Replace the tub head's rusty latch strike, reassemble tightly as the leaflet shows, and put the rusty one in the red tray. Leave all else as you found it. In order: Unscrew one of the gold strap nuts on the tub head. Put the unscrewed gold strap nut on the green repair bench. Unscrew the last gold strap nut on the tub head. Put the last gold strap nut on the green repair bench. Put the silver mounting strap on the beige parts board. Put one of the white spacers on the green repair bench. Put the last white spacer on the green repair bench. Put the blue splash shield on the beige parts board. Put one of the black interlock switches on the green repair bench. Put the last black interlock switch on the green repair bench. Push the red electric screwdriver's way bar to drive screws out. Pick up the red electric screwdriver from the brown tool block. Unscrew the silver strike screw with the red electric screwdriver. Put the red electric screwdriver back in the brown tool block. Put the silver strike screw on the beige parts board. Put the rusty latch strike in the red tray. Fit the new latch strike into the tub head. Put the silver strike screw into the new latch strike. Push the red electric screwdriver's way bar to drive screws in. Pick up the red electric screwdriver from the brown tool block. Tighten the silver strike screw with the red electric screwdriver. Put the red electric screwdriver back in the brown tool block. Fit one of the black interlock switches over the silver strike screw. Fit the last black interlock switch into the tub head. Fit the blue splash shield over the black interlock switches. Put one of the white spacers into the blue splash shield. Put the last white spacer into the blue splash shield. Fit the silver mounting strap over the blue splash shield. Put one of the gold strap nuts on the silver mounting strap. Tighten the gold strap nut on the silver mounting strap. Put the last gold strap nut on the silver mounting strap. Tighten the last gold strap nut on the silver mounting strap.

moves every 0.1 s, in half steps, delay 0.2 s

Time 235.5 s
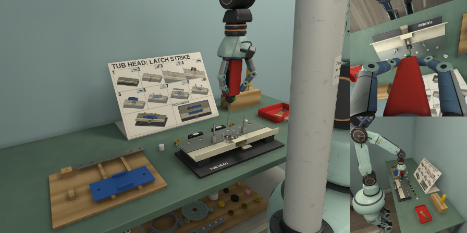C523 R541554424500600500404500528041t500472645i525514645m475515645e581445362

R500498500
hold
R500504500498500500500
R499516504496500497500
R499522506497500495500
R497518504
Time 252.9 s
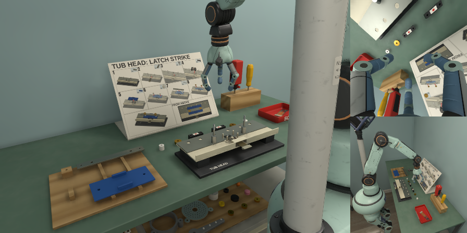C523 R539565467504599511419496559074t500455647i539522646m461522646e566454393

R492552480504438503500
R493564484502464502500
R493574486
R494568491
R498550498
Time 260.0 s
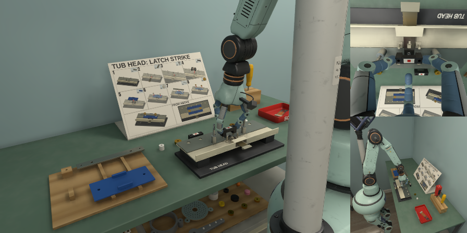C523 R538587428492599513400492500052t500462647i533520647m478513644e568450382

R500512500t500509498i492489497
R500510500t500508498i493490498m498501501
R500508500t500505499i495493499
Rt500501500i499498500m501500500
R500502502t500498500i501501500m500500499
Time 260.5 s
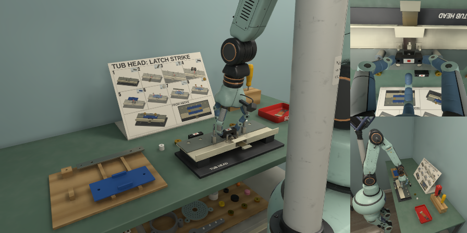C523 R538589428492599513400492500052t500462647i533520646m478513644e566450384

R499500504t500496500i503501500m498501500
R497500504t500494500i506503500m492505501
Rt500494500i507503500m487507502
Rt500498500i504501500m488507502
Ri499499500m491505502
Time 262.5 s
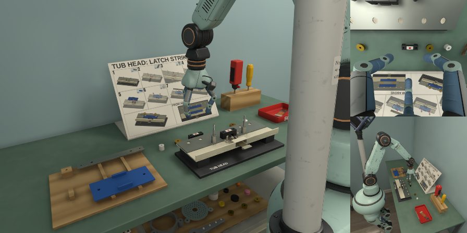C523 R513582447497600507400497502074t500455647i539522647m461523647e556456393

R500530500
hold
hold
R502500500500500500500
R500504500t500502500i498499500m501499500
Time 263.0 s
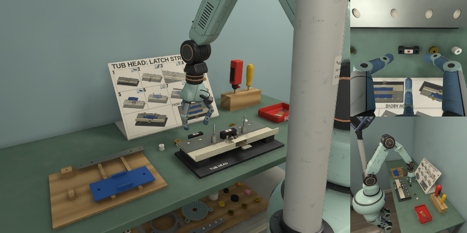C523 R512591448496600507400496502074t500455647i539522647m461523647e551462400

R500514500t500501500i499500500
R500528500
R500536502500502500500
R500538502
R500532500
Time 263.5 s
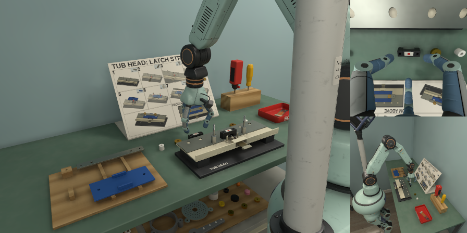C523 R512596448496600507400496502072t500456647i538522647m462522647e549463401

R500520500
R500510498
R500504500
hold
Rt500505500i496497500m504498500
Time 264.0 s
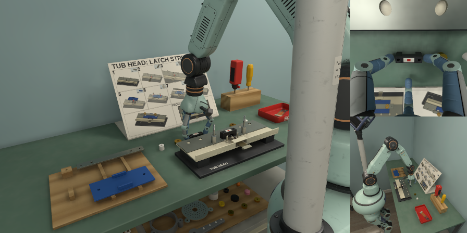C523 R512602448496600507400496503072t500456647i538522647m462522647e547467405

Rt500504499i495497499m505498499
Rt500504500i496498500m504498500
Rt500504499i496498499m504498499
Rt500507499i492495499m507496499
Rt500510498i489492497m510494498
hold
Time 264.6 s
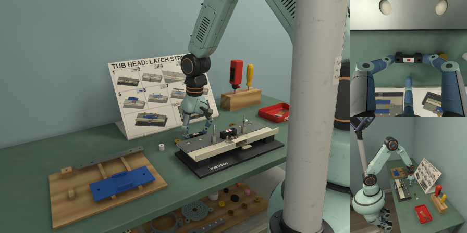C523 R512602448496600507400496503063t500460647i534521647m466520646e546467405

R500500498t500511498i489490497m508495498
Ri490489497
R500500498i491488497
R502500498i492487497
R502500498t500509498i493487497m499501500
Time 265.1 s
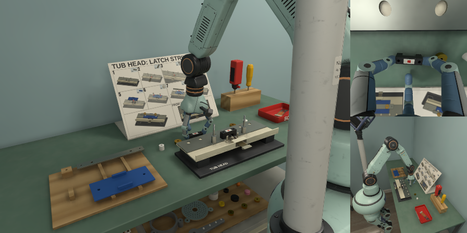C523 R512602448496600507400496503051t500463647i530522646m478513644e546467405

R500500498t500508498i495488498m497502501
Rt500507498i496489498m496502501
Ri494489498m498501501
Rt500510498i491488497m501499500
Ri490488496m503498499
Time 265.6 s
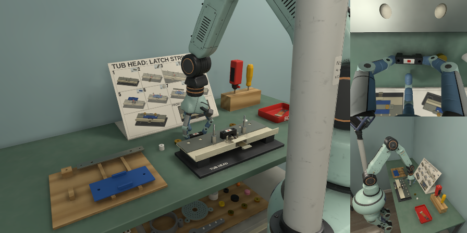C523 R512602447496600507400496503053t500462647i532521647m477514644e547467405

R500498500
R500486500
R500470500
R500450500
R502430498
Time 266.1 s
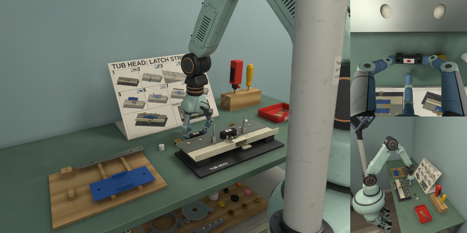C523 R512600447496600507400496503051t500462647i532520646m478512644e547466404

R507416493i491487497
R515410485
R540420465i492488497m499501500
R566442446
R584466430498498498500
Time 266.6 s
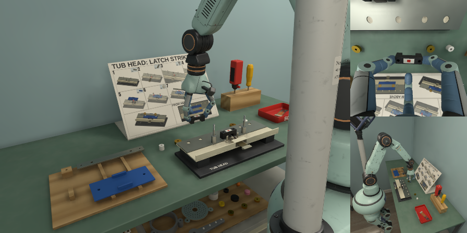C523 R514581446496600508400496503051t500462647i532520646m479512643e556456393

R592488423
R584516430
R567536442i491487496m501499500
R537548467
R513548488
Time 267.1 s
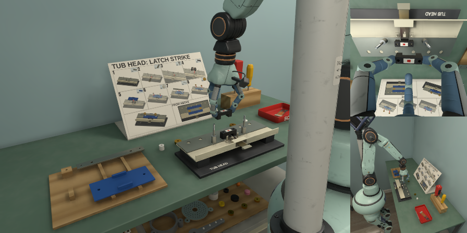C523 R535574428496600507400496502052t500462647i532520647m478513644e572447375

R502532500
hold
Ri492487497m499501500
hold
R500500500i493488498
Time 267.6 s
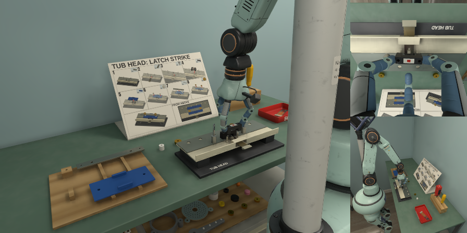C523 R540583424497600507400497502051t500462647i532520646m479512643e570448378

R498504500498498500500i492487497
R498510500498496500500
R498512502498496500500
R498510502496496497500
R500508502
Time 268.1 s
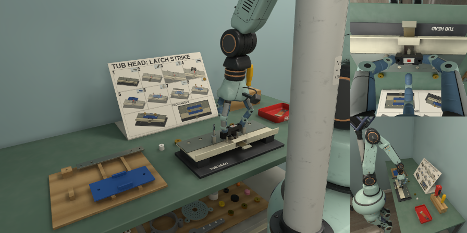C523 R540584424497600506400497500052t500462647i534520647m478513644e569449380

R500508500
R500506500
R500506500
R500506500
R500506498
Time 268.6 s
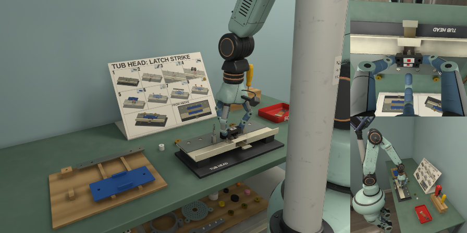C523 R540586424498600504400498498052t500462647i534520647m478513644e567450382

R500504500
R500502500
hold
hold
R500506500
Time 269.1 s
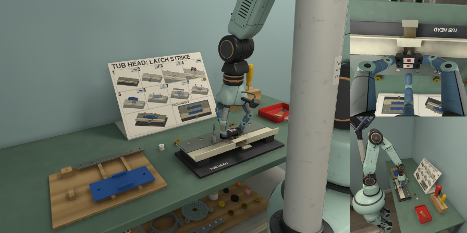C523 R540587424498600504400498499052t500462647i533520647m478513644e567450383

R500512500
R500512500
R500510500t500508498i492491497m501500500
R500506500t500503499i497497499m501500500
Rt500499500i501500500m499501500
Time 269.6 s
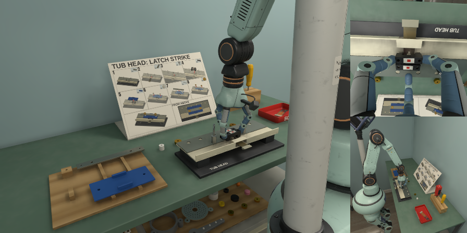C523 R540589424498600504400498499052t500462647i533520647m478513644e566451385

R500500502t500497500i503501500m496502500
R497500504t500495500i505502500m494503500
Rt500493500i507502500m488507502
Rt500496500i504501500m488506503
Rt500499500i501500500m490505502
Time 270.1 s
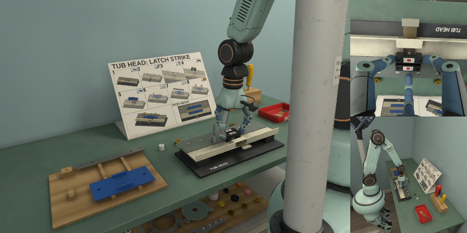C523 R539590424498600504400498498058t500459647i536522647m475515644e565451386

Ri499499500
hold
Rm498501501
R500496500
R500478500
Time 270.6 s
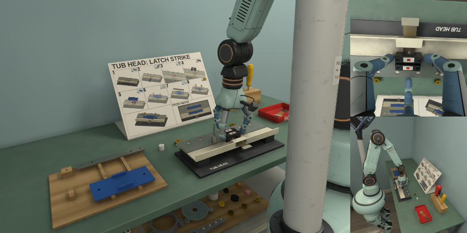C523 R539590424498600504400498498072t500455647i539522647m463521646e565451386

R500456500
R496434497
R488424491500502500500t500506500i495497500m506497500
R455440479498516500500t500512500i489494500m511494500
R424464464498530500500t500512500m511494500
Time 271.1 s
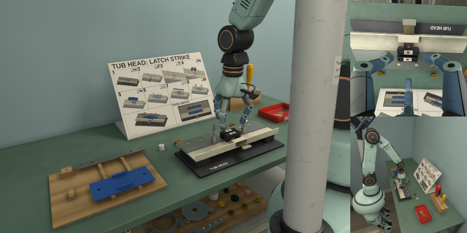C523 R539579424498600505400498499073t500456647i539522647m462522647e570448378

R403488457498538500500t500513500i489494500m511494500
R396500452496540501500t500513500i489494500m511494500
R392504449496540501500t500503499i496498499m504498499
R392504449496540501500t500506498i491495497m509495497
R394504449496540501500t500502499i498499499m502499499
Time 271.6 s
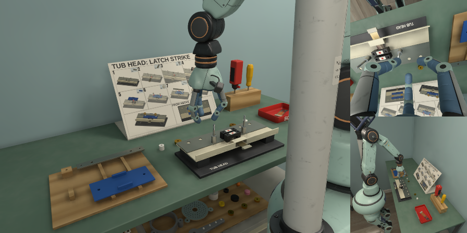C523 R516572413500600504404499529037t500475647i523514647m477513647e568448374

R392504449497542504500t500506499i495497499m506497499
R392504449497542504500t500507498i493496497m507496497
R392504449496540501500t500499501i501500501m500500501
R392504449496540501500t500501500i498498499m502498499
R392508451497540504500t500498502i502501502m498501502
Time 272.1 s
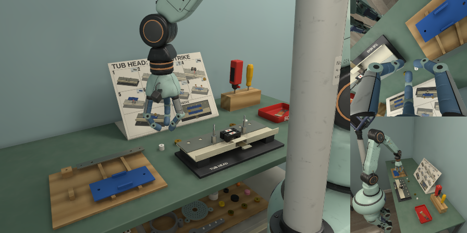C523 R487573400501600502422499562021t500481645i516509644m485509644e552452376

R398518452497542504500t500499501i502501502m497502502
R409532457497542504500t500498501m497502502
R433554470500528502500i501501501
R459568481500510502500
R481566492
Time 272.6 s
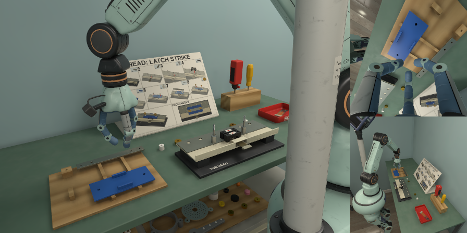C523 R460579387501600501451500587027t500478647i519511647m482511647e529464375

R494550499
R500528500
hold
R500502500
hold
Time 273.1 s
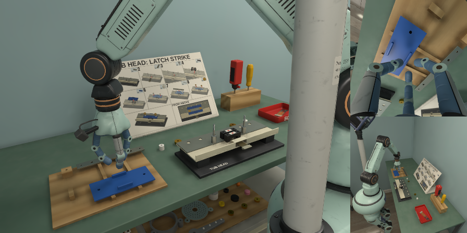C523 R457590386500600500451500587028t500478647i519511647m481511647e522470376

R500504500t500501499i498499499m502499499
R500520500t500501500i499500500m501500500
R500538498
R500540498m499500500
R500532500
R500518500
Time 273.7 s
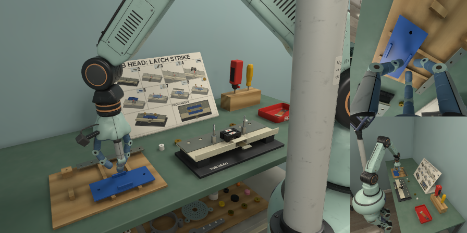C523 R457595385500600500451500587026t500479646i518511647m482511647e520472376

R500506500
hold
Rt500505500i496497500m504498500
hold
Rt500505500i495497500m504498500
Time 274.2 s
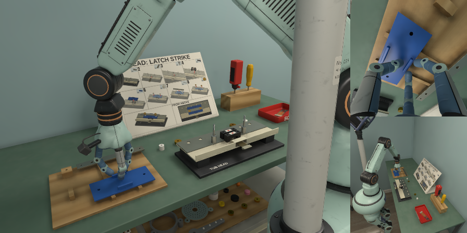C523 R457599385500600500451500587026t500479647i518511647m482510646e518474376

Rt500505500i495497500m504498500
Rt500505500i495497500m504498500
Rt500505500i495497500m504498500
Rt500501500i495497500m504497500
Ri494496499m505497500
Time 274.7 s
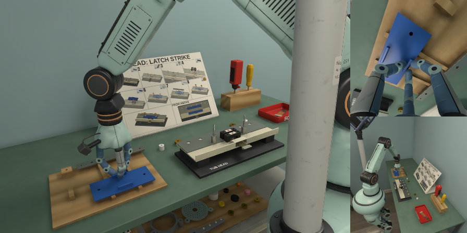C523 R457599385500600500451500587011t500487647i512507647m487507647e518474376

Ri494496499m500499500
Rt500506497i494496496m505497497
Rt500515493i486491490m514492491
Rt500521488i477486481m523487483
Rt500522487i476484480m523485482
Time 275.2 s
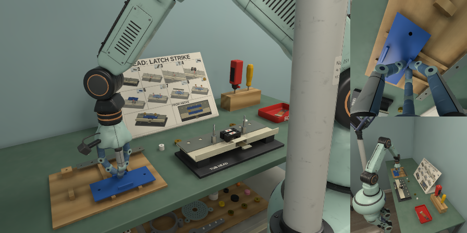C523 R457599385500600500451500587005t500487647i506505647m491506646e518474376

hold
Rm521486483
Ri478484481m522486482
hold
R500496500
R500478500
R502456500
R507430504
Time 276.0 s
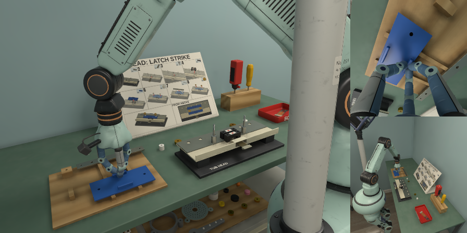C523 R457599385500600500451500587001t500489646i505505646m494505645e518474376

R515416507
R531412517
R550418527
R573432542
R593452554
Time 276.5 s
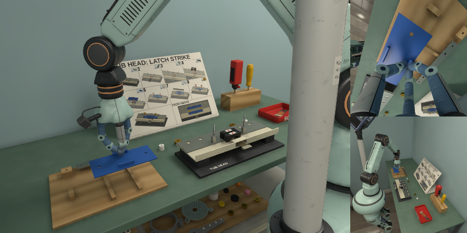C523 R461580387500600500451499587001t500489646i505505646m494505645e529464375

R606470561
R612484562t500521487i479483482
R612490562
R610490562
R611490564
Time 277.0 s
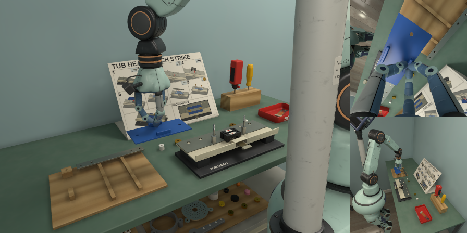C523 R486568401499600500451500587001t500489646i505505646m494505645e552452376

R611490564i477485480
R613490564
R612490562
R608494561
R599504555
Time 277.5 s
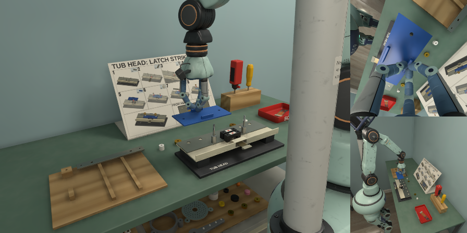C523 R516565418499600500451500587001t500489646i505505646m494505645e569448374

R564524536
R527538518
R507530506
hold
hold
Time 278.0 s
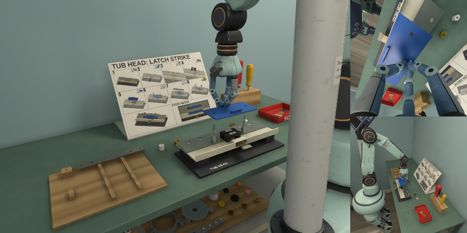C523 R536570430499600499451500587001t500489646i505505646m494505645e572448376

hold
hold
R498506502
R498510502498500500500
R500512502496500497500
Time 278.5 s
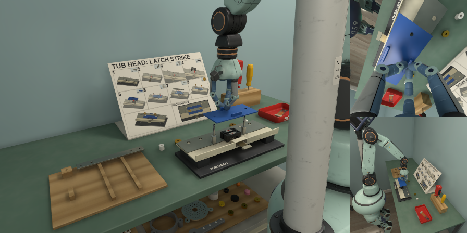C523 R537570430500600500451500587001t500489646i505505646m494505645e571448377

R500510502496498497500
R498510502
R498510500498500500500
R500512500496500499500
R500512502
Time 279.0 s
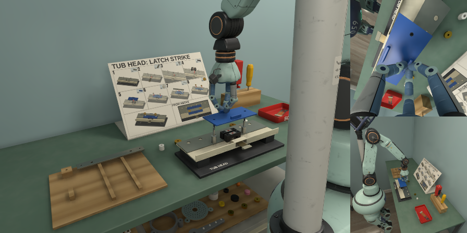C523 R536573430501600498451503587001t500489646i505505646m494505645e570449379

R500510502
R500508500
R500506498
R500506500
R500506500
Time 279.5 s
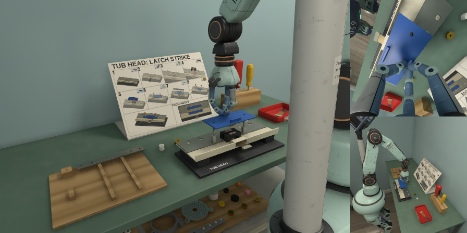C523 R536576430502600496451504587001t500489646i505505646m494505645e568450382

R500506500
R500504500
hold
hold
hold
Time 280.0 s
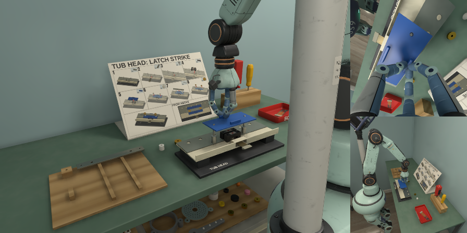C523 R536578430502600496451504587001t500489646i505505646m494505645e567450383

R500512500498498500500
R500526500
R500532502
R498528500
R500524500
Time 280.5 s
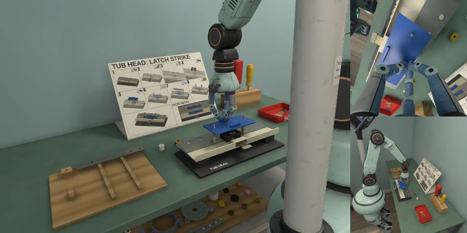C523 R536582430502600495450505586001t500489646i505505645m494505645e565452387

R500518500t500516491i482488486m517489487
Rt500506497i494496496m506496496
Rt500499500i501500500m499500500
Rt500497500i503501500m497501500
Rt500495500i504502500m496502500
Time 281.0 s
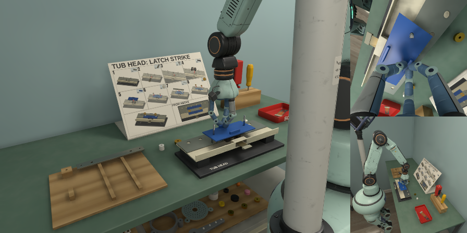C523 R536586430502600495450505586004t500488647i506506646m493506645e563453389

Rt500491499i510505500m492504500
Rt500491500i512505501m491504501
Rt500496500i509503501
hold
hold
